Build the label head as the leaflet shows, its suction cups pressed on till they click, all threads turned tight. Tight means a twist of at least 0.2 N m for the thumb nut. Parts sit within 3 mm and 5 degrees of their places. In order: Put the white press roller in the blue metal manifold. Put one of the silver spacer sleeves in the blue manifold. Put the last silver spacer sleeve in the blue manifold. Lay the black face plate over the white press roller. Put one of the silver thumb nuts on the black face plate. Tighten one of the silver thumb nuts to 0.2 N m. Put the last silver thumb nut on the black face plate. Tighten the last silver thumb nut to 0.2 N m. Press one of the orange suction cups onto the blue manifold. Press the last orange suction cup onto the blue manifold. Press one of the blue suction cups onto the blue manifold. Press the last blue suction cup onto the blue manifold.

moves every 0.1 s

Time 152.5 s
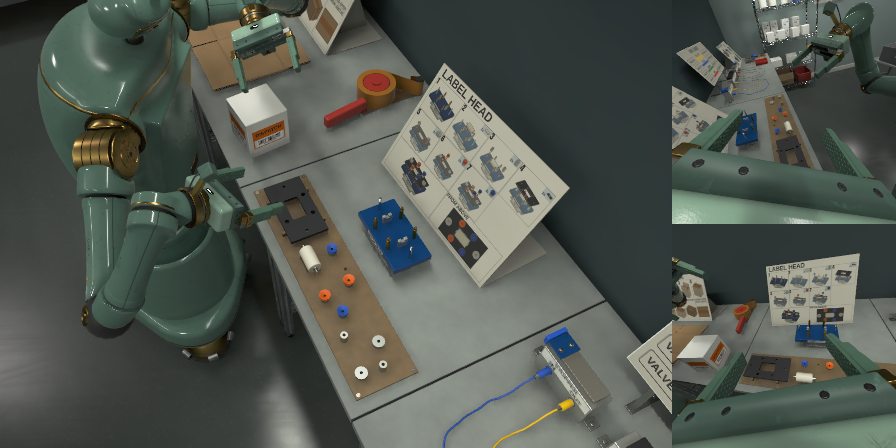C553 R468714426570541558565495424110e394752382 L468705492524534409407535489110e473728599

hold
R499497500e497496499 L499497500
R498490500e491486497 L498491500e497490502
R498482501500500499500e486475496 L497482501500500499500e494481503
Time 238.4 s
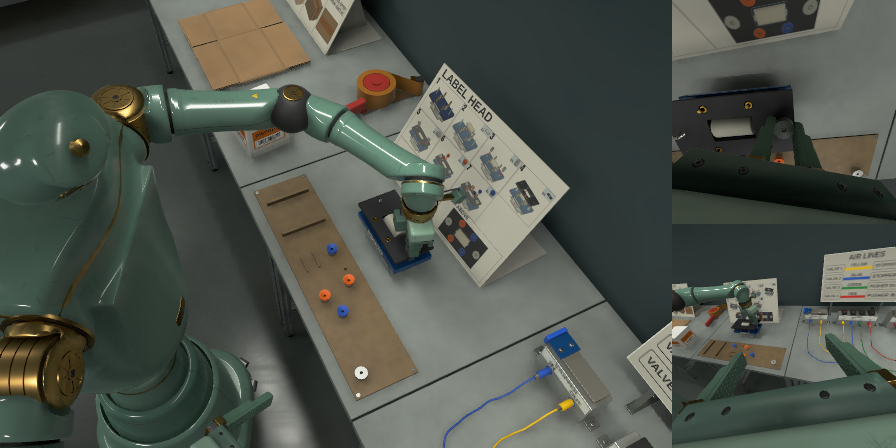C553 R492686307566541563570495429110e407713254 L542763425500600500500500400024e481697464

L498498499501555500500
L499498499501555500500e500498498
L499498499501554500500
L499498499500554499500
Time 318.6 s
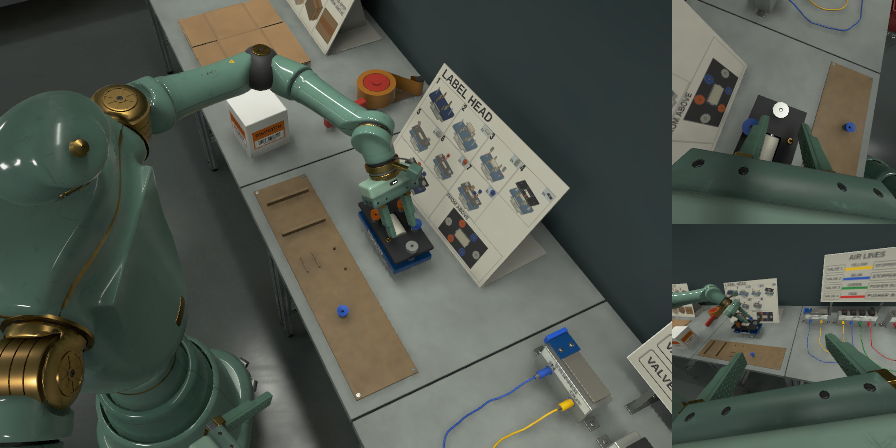C553 R492686307566541563570495429110e407713254 L534753428529583453415500448042e462703500

L459514464499510500500
L460517464499511500500
L461519465499511500500
L462521466499510500500
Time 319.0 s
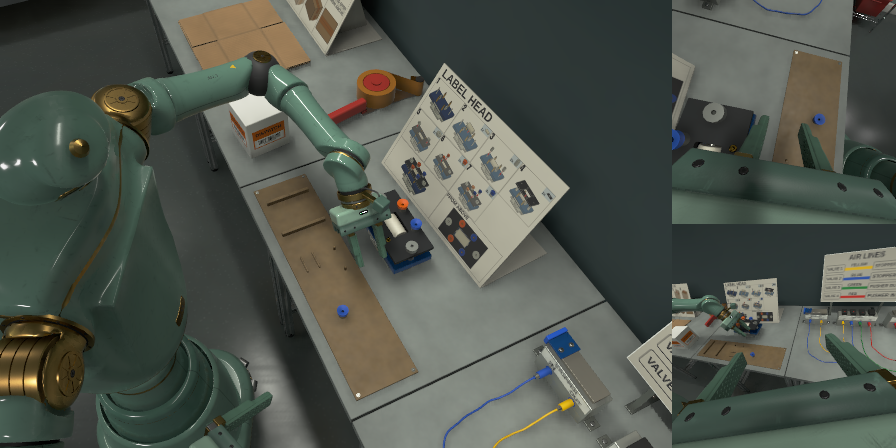C553 R492686307566541563570495429110e407713254 L518760413522583448408500461042e462707499

L464523467499510500500
L469524470499509500500
L479521477499507500500
L488517486500505500500
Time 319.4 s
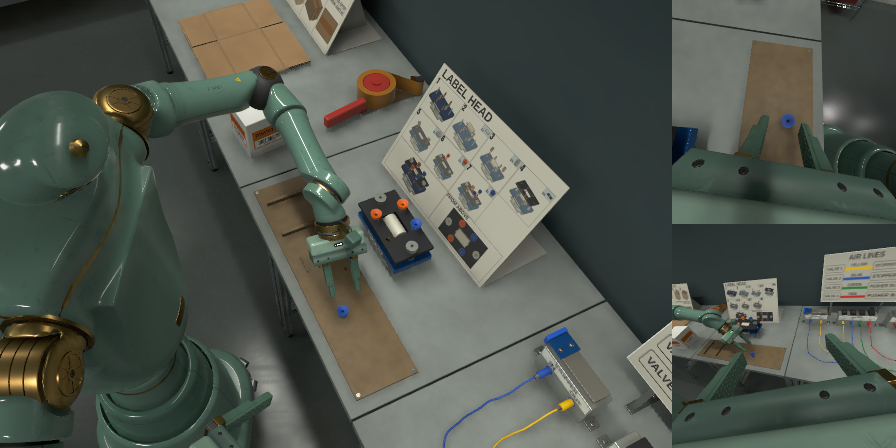C553 R492686307566541563570495429110e407713254 L505770401516582445404500472042e463713495

L495509494
L498503499
hold
hold
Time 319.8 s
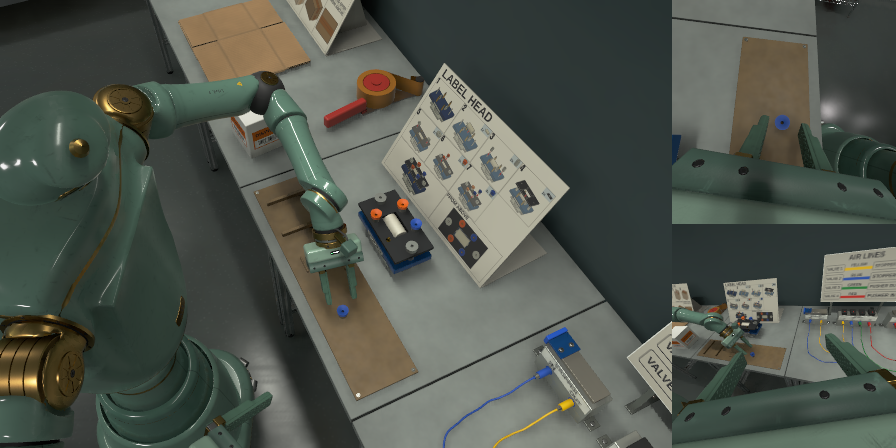C553 R492686307566541563570495429110e407713254 L504772399515582445403500475042e463714494

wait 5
L500507498
L501514496
L501519494
L501519494
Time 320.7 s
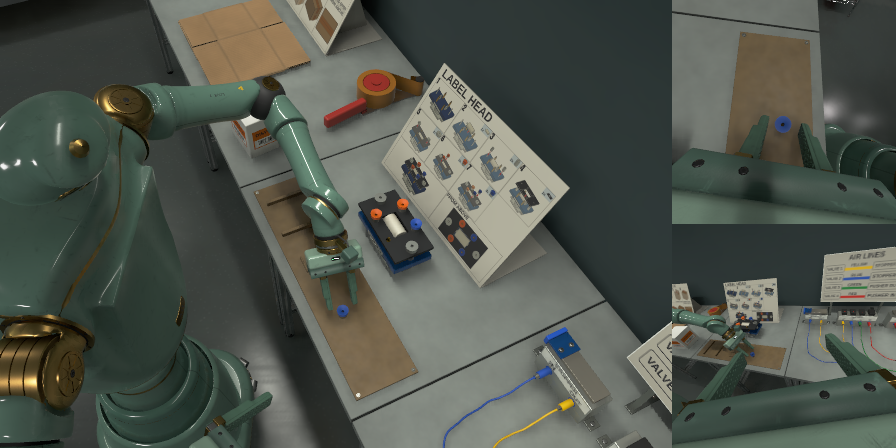C553 R492686307566541563570495429110e407713254 L504777398514582445403500475042e464717492

L501517495
L501513496
L500507498
hold
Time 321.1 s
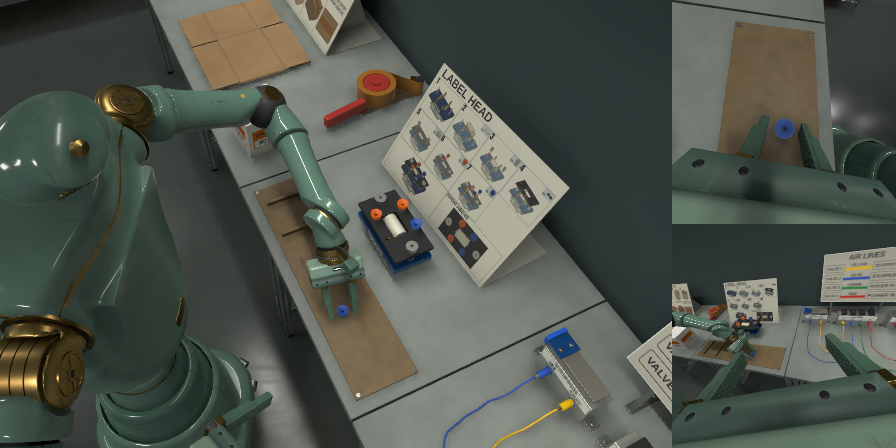C553 R492686307566541563570495429110e407713254 L504783396514582445403500475042e464720490

hold
hold
L500499500500500500460
L500499500500500500460
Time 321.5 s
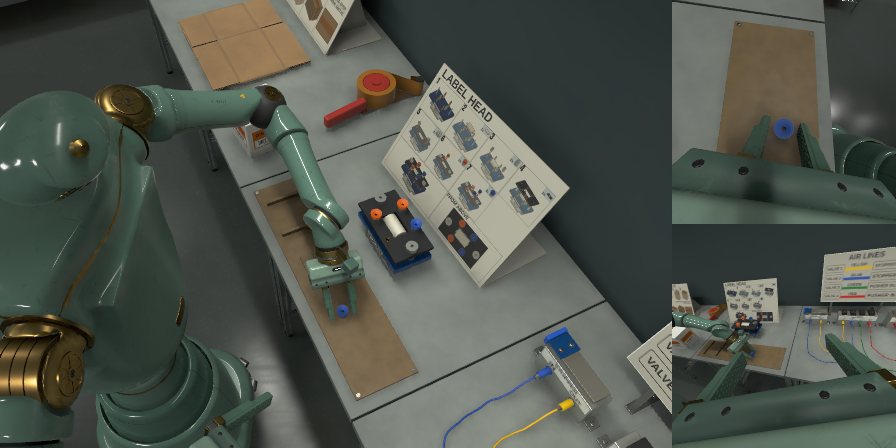C553 R492686307566541563570495429110e407713254 L504783396515582445403500475024e464720490

L500499500500500500462
hold
L500498501
L501490502500499500500
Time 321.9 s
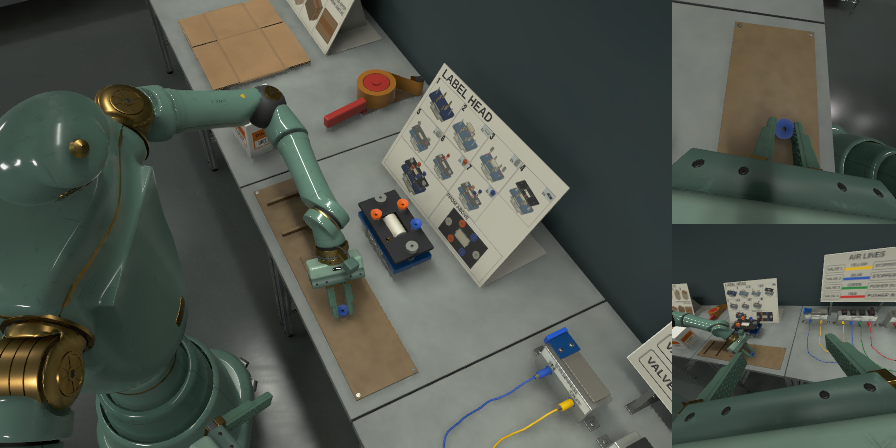C553 R492686307566541563570495429110e407713254 L505782396515582445403500475021e464720490

L502480506500498500500
L508472518500495500500
L514469531500492500500
L519470541499490500500
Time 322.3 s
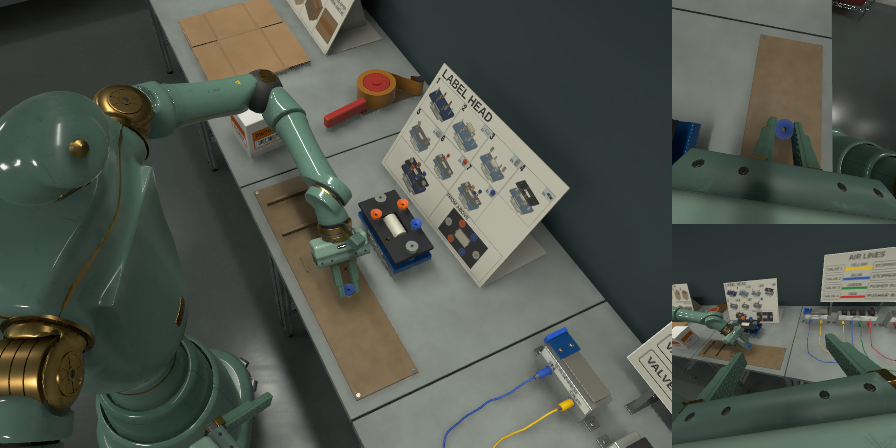C553 R492686307566541563570495429110e407713254 L509771405520582446406500466021e462715495

L521473544500490500500e486479525
L521475545500490500500e486480522
L522477545500490500500
L522479545500490500500
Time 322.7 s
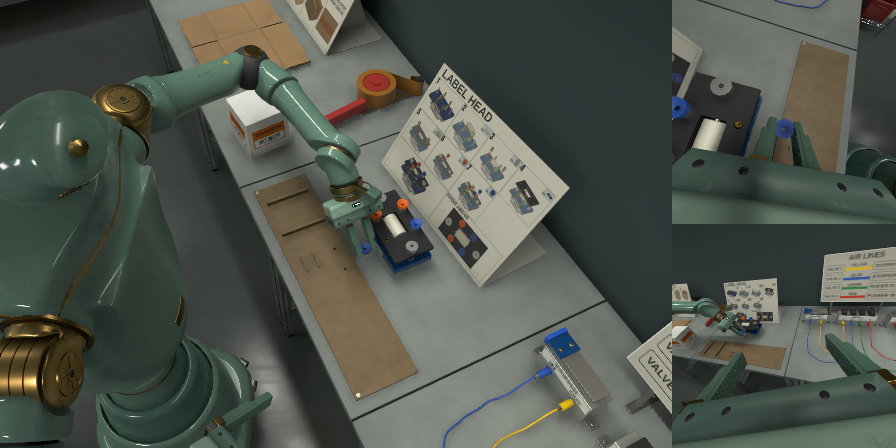C553 R492686307566541563570495429110e407713254 L518761424527582449412500453021e456707505

L522482543500491500500
L519488533500493500500
L514494521500495500500
L508498509
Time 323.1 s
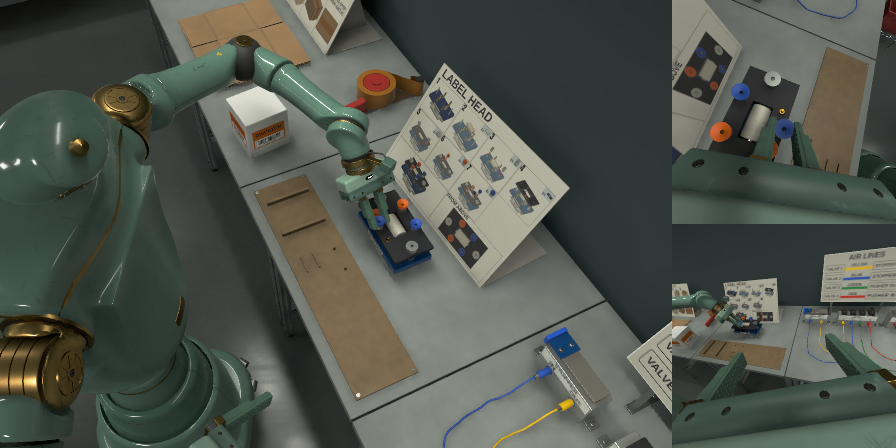C553 R492686307566541563570495429110e407713254 L525756436531582452417500445021e452704509

L503500503
hold
L499500500
hold
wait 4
